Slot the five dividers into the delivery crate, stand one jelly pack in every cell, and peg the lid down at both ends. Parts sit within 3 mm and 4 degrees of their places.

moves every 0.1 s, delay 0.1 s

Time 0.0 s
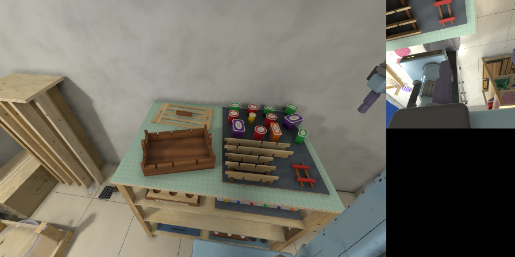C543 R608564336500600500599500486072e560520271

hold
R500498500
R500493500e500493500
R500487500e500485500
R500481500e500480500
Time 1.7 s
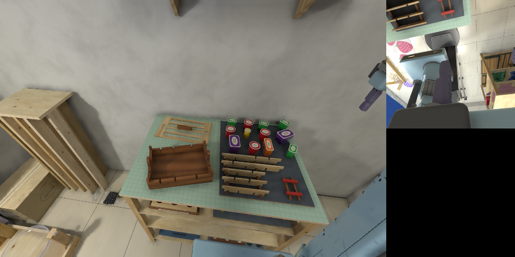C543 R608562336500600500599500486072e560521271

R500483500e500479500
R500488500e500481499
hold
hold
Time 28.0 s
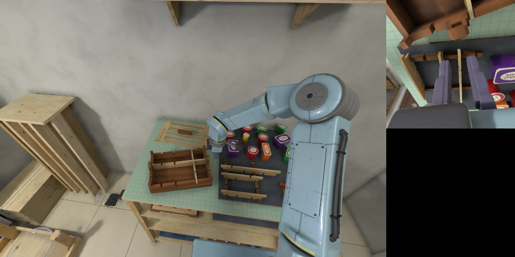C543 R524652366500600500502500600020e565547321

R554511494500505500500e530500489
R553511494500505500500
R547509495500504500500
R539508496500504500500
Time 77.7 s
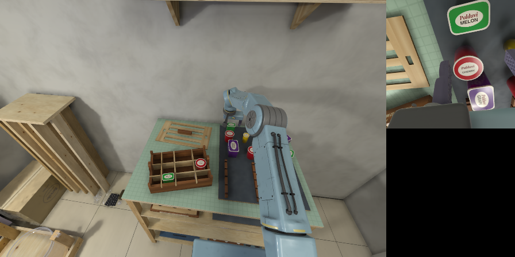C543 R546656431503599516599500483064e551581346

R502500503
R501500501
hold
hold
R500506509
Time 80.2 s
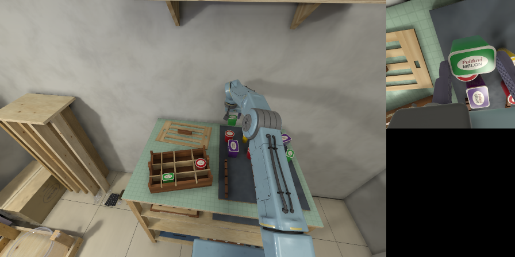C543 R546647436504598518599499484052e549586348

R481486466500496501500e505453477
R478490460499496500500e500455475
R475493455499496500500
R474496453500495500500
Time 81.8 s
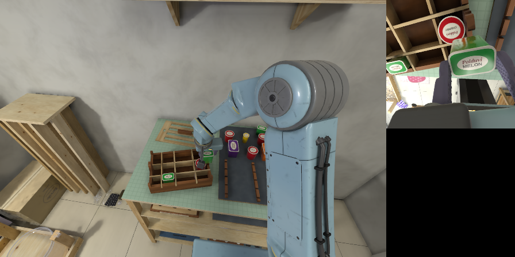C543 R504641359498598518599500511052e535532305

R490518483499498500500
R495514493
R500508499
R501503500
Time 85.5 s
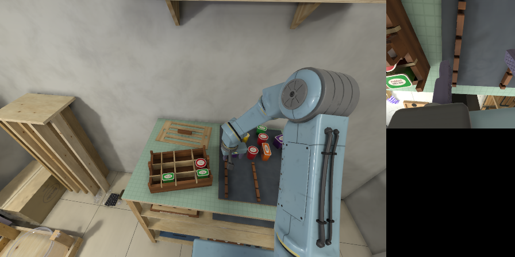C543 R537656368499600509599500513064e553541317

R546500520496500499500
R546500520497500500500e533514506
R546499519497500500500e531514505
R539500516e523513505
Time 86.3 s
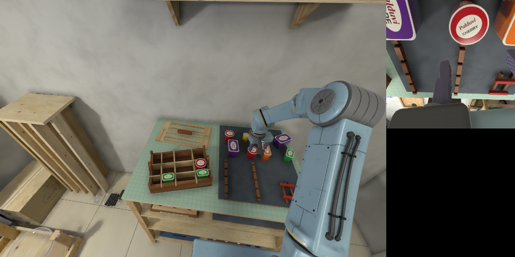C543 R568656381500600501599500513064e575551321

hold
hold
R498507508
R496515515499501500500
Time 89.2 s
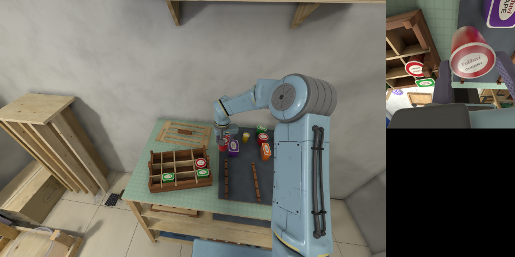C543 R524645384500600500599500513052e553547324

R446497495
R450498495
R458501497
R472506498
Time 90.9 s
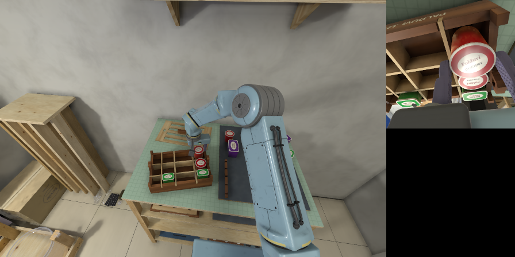C543 R496660381500600500599500513052e533556331

R500513500
R500508500
hold
hold
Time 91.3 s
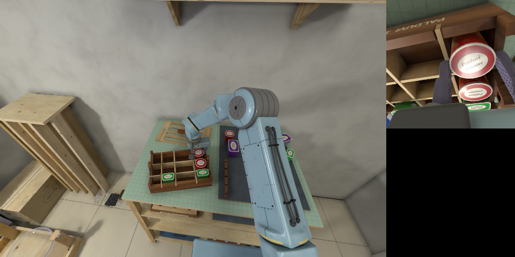C543 R496664382500600500599500513052e532559333

R500501499500500500512
hold
hold
hold
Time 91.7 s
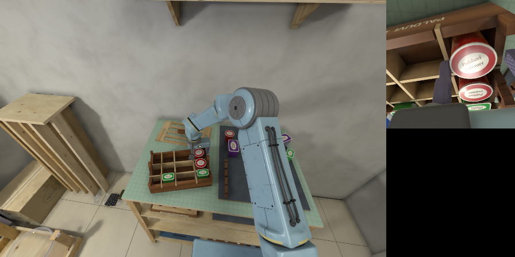C543 R496665381500600500599500513064e532559333

hold
R499499500
R499495500e504499500
R502484501
R510476503500502500500
R527481506500504500500
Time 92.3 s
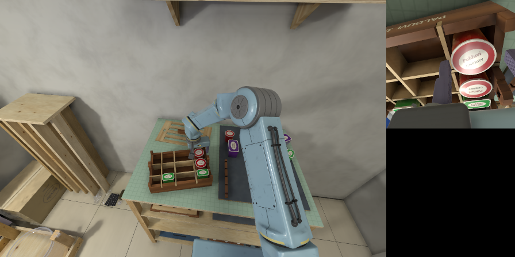C543 R497662381500600500599500513064e534558332

R545491509500506500500
R554497511500507500500
R554499511500507500500
R553500511500507500500
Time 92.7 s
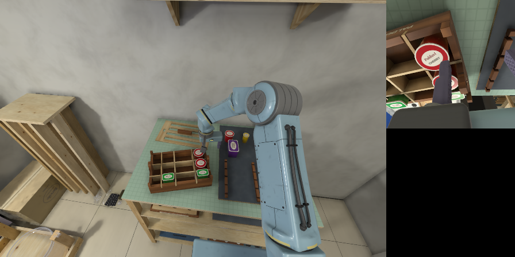C543 R513656385500600500600500504064e543554330

R554499511500508500500
R547499510500507500500
R539500508500505500500
R526500505500503500500
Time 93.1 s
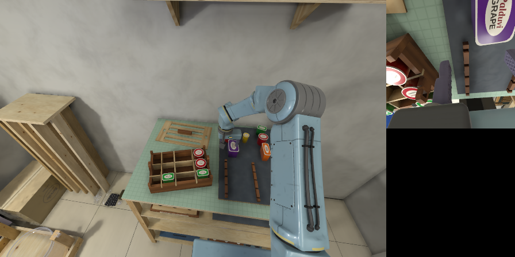C543 R535656389500600500600500494064e555554330

R515500503500502500500
R506500501
hold
hold
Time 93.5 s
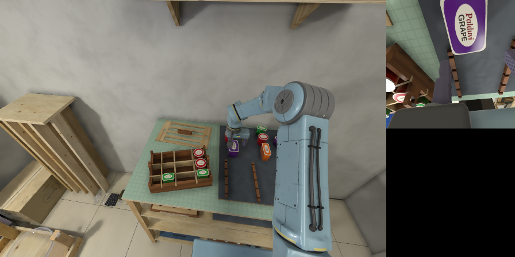C543 R543656391500600500600500490064e559554329

hold
R499507509
R499514517500501500500
R499519517
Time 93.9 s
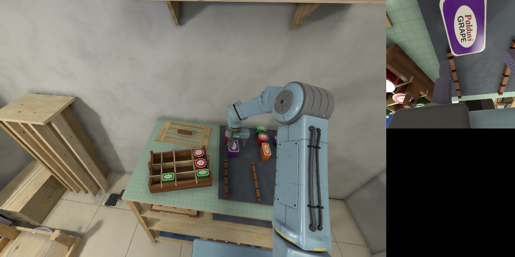C543 R543657392500600500600500490064e559556331

R500520511500500499500
R501518505e502514509
R502514502
R503507500
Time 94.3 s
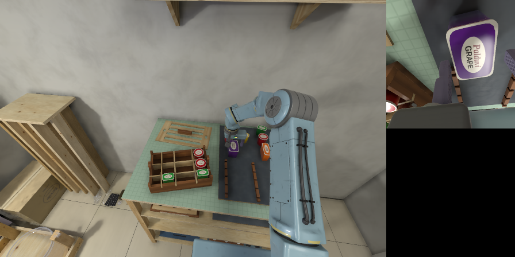C543 R543665397501600500599499490064e559563336

hold
hold
hold
R500500500500500500486
hold
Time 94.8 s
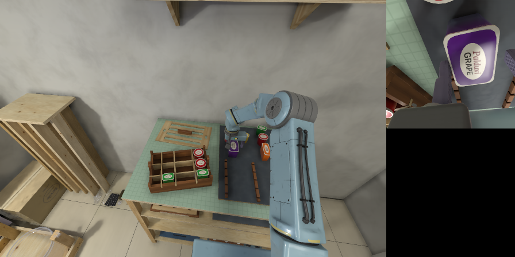C543 R544667397501600500599499490064e559565337

hold
hold
R500492500500500500496
R500479500
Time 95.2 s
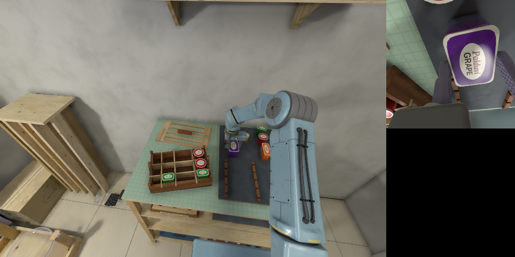C543 R544667397501600500599499490053e559565337

R500463500
R499452501500501500500
R493452500500505500500
R483459497500510500500
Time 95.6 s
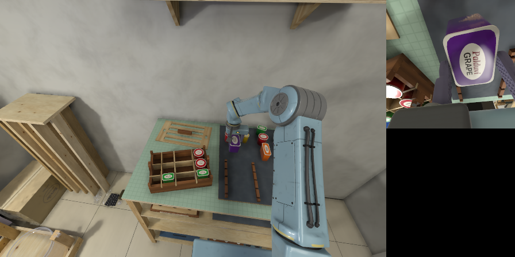C543 R544653397501600500599499489052e559557332

R475471496500515500500
R472482495500518500500
R471491495500518500500
R471495495500518500500
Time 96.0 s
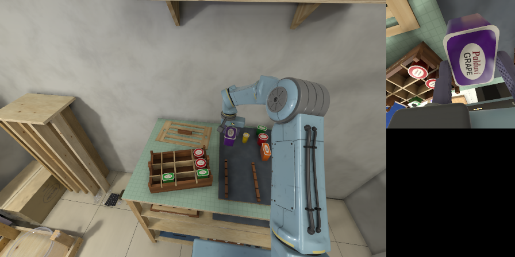C543 R534640396500600500595500469052e552550327

R471498495499518500500
R471500495499518500500
R471501495500518500500
R470502495500518500500e482501500
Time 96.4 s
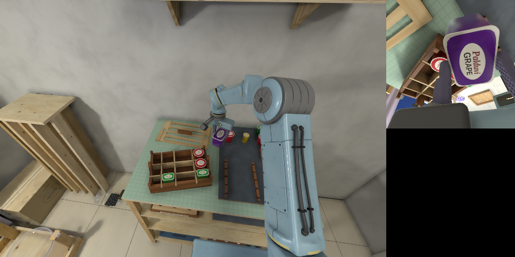C543 R522639394500600499583500444052e543549326

R471502495500517500500e482502500
R471503495500518500500e480502499
R471503494500518499500e479502499
R471503495500518499500
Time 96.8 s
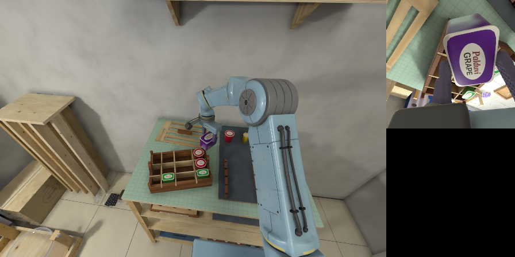C543 R509640392500600500565500424052e534549326

R471503495500518500500
R471503494500518500500
R471503494500518500500
R471503495500518500500
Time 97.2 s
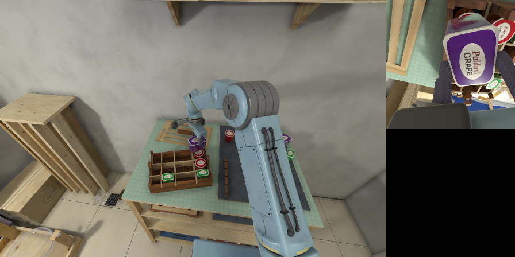C543 R496642389501600500541500409052e525551325

R474505496500516500500
R477507496500514500500
R485509497500510500500
R492509498
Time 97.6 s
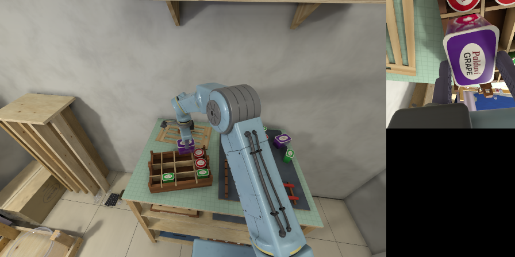C543 R485644387500600500518500402052e516553324

R498507499
hold
R500500500499501500500
R500499500
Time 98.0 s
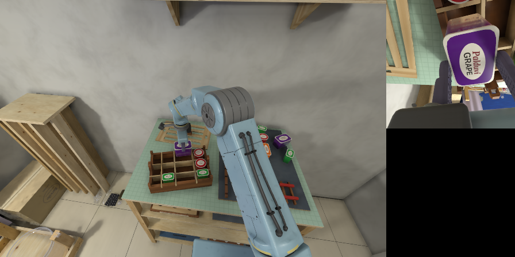C543 R483647387500600500514500401052e514555325

R500499500500500500500
R500504500
R500514500
R500523500500501500500
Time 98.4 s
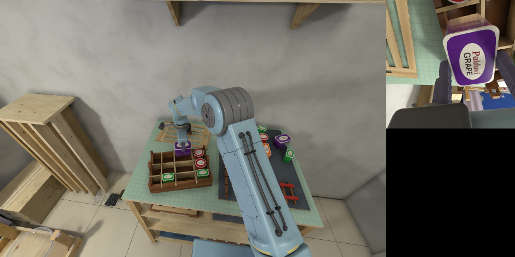C543 R482648387500600500513500401052e514555325

R500525500
R500523499
R499520499
R500516499
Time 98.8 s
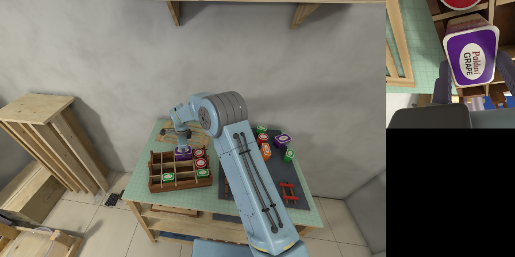C543 R482658387500600500512500401052e513560328

R500511500
R500507500
R500503500
hold
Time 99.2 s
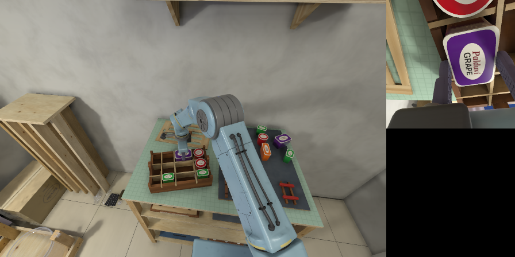C543 R482664387500600500512500401052e512563330

hold
R500500500500500500511
hold
hold
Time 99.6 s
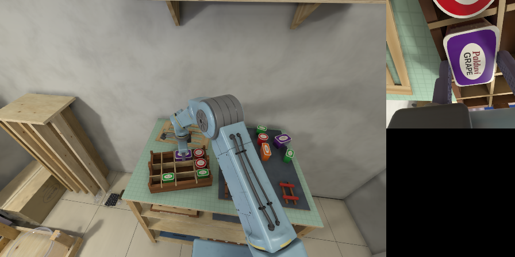C543 R482664387500600500512500401059e512563330

hold
hold
R500498500
R500490501
R500477501
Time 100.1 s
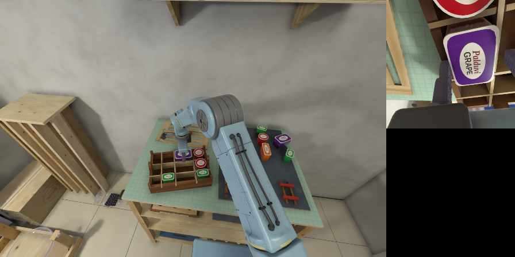C543 R482663387500600500512500401064e512563330

R508469502
R522468505500498500500e520482494
R538477508500498499500e527485498
R548490510500498499500
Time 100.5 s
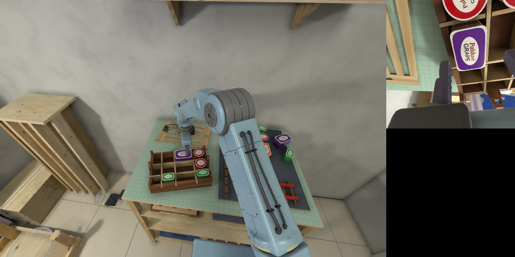C543 R489651389500600500514500401064e516557327

R551499510500497499500
R552503511500497499500
R553503511500497499500
R553503511500497499500
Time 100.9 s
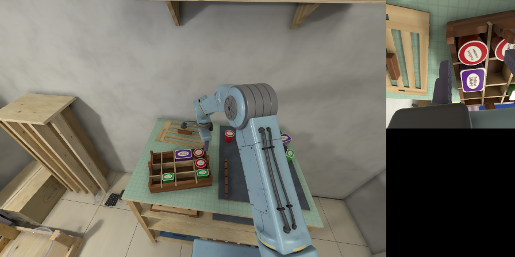C543 R511650393502600500518500402064e528554328

R553503510500497499500
R553504510500497499500
R553504511501497499500
R553503511501497499500
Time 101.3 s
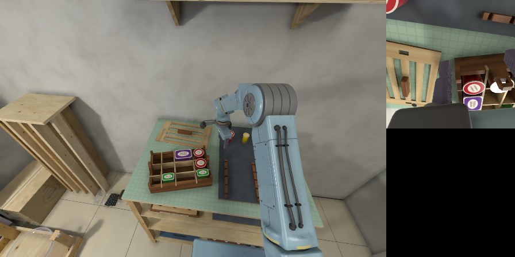C543 R534652397503600500523500403064e540555331

R553503511500498499500
R553503511500498499500e530509505
R552503510500497499500e530510505
R552503510501497499500e528511504
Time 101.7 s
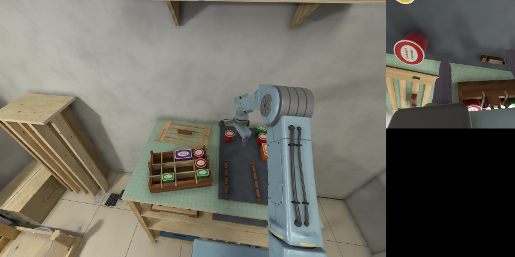C543 R557653402504600501526500404064e553558333

R552504511501497498500e528514504
R552504511500497498500e528516505
R553503511500497499500e527517504
R553503510501497499500
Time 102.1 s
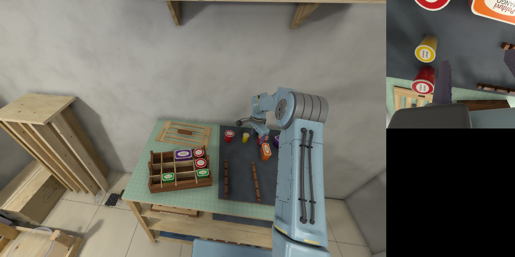C543 R579654407506600502531500405064e565564335

R553504510501497499500
R552503511500497499500
R549503510500498499500
R542503508501498499500
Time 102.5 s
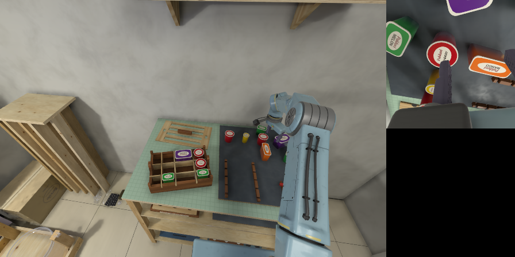C543 R602656411507600502535499406064e576573337

R530502506
R519501504
R510501502
hold
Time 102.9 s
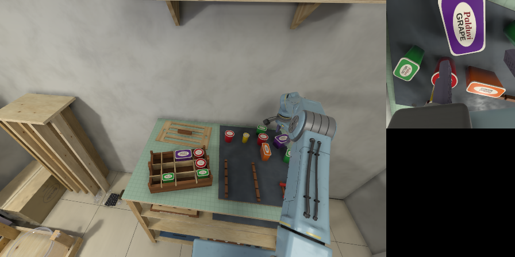C543 R614656413508600503537500407064e583582338

hold
hold
R500500500500499500500
R501501501
R507506505
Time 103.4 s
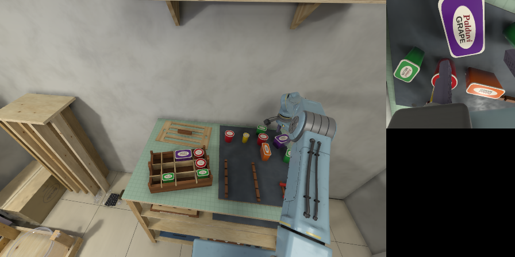C543 R614656413508600503537500407064e583583339

R513512509500501499500
R514518509
R511519506
R507517501
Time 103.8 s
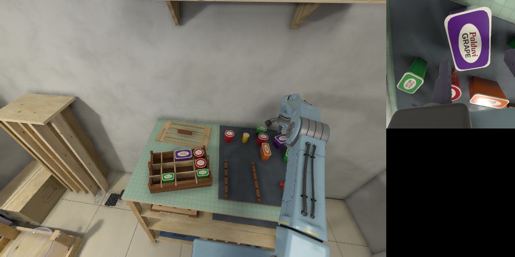C543 R619661416508600503537500407064e585592341

R504513498
hold
hold
R500500500
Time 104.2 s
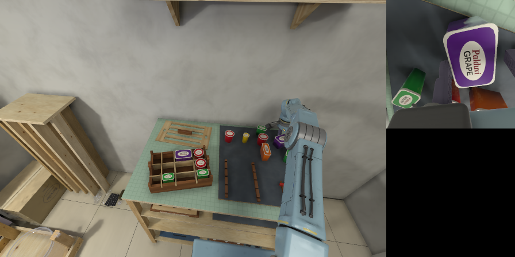C543 R621666416509600503537500407064e586596342

hold
R500500500500500500486
R500500500
hold
hold
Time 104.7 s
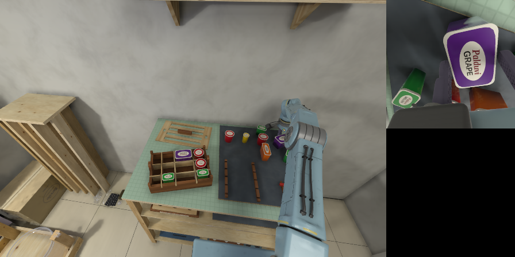C543 R621666416509600503537500407053e586596342

R500498500
R500485500500500500496
R498469500
R489458496
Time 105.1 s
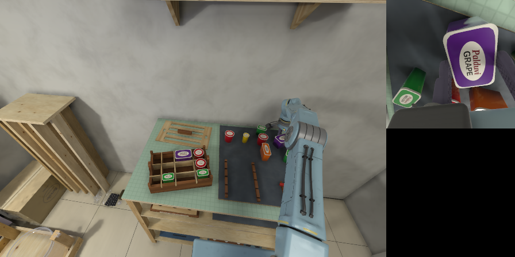C543 R621665416508600503537500407053e586595341

R477459492500501500500
R463467488500502500500
R454479485499502500500e479454487
R450489483499503500500
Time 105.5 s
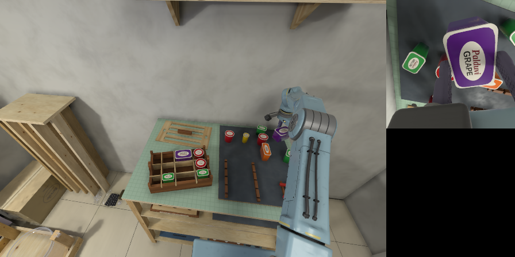C543 R611648413509600504535500406052e580577337

R448492482
R446493482500503500500
R446493482499503500500
R446494482499503501500
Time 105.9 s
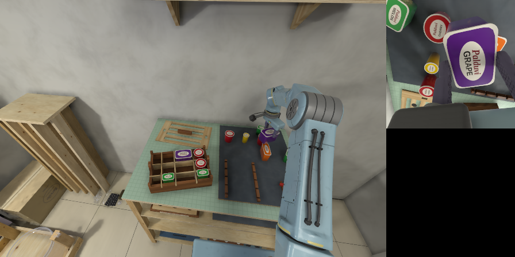C543 R589645406509600503531500405052e569561332

R447494482
R448494482500502500500
R447493482500503500500
R447494482499503500500
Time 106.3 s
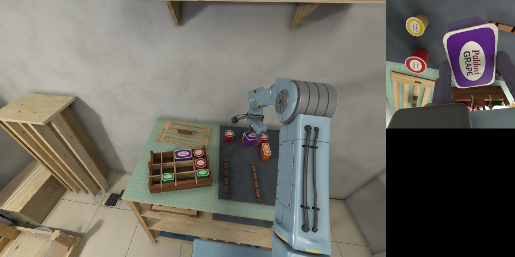C543 R566642398508600503528500404052e556551327

R447494482499503500500
R446494482499503500500e475489489
R447494482500503500500
R448494482500502500500
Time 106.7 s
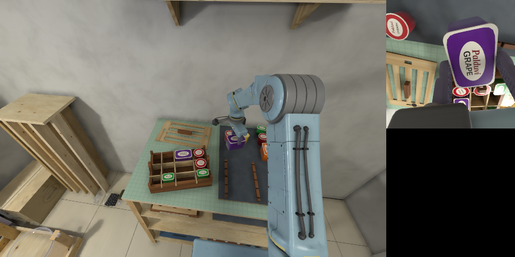C543 R543640390509600502523500403052e544545322

R447494482500502500500
R447494482499503500500
R447494482499503500500
R447494482500502500500
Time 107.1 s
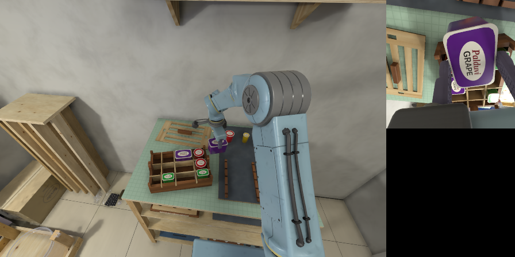C543 R520638383509600502519500402052e532541317

R446495482500502501500
R447498482500503501500
R449504483500503500500
R461516486e480509503
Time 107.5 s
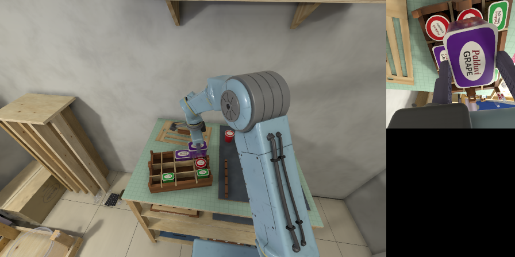C543 R497636375508600501515500401052e521541313

R476526491499501500500
R489524496
R496515499
R500506500
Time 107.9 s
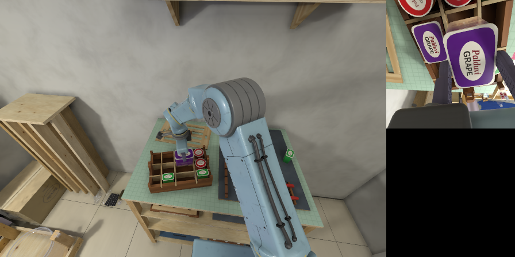C543 R484645371509600501513500401052e514545315

R501502500
hold
hold
R501509500
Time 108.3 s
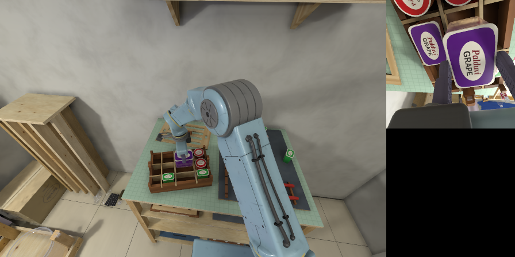C543 R484647371509600501513500401052e513546316

R501519500
R501525500500500499500
R500525500
R499522500
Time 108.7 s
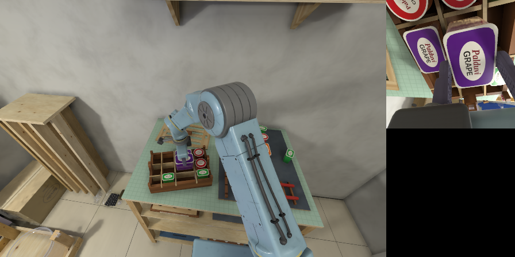C543 R485654371509600501513500401052e511549318

R500518500
R500514499
R500511499
R500505500
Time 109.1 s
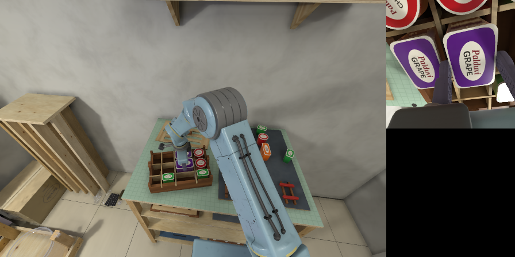C543 R484662371509600501513500401052e509554322

hold
hold
hold
R500500500500500500510
R500500500500500500505
